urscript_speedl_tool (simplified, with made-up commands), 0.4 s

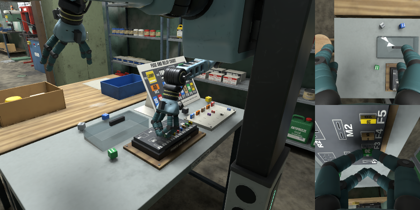R 19 402 682, -21 92 -32, 76 -5 -65, 11, tips 19 -13 129, 19 14 130, -19 4 127, -19 -4 127. L -285 124 664, -34 89 30, 67 0 74, 112, tips 19 66 131, 19 -66 131, -19 -66 131, -19 66 131. Base. Camera 491, 0 38 92, 100 0 0

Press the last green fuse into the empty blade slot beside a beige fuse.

right: speedl(in_tool([0.003, 0.000, 0.002, 0.00, 0.00, 0.00]), a=5)
right: rq_move(255)
right: set_thumb([0.000, 0.000, 0.000])
right: set_index([0.000, 0.000, 0.000])
right: set_middle([0.000, 0.000, 0.000])
right: set_ring([0.000, 0.000, 0.000])
left: speedl(in_tool([0.000, 0.000, 0.000, 0.00, 0.00, 0.00]), a=5)
left: rq_move(0)
left: set_thumb([0.000, 0.000, 0.000])
left: set_index([0.000, 0.000, 0.000])
left: set_middle([0.000, 0.000, 0.000])
left: set_ring([0.000, 0.000, 0.000])
set_base([0.000, 0.000, 0.000])
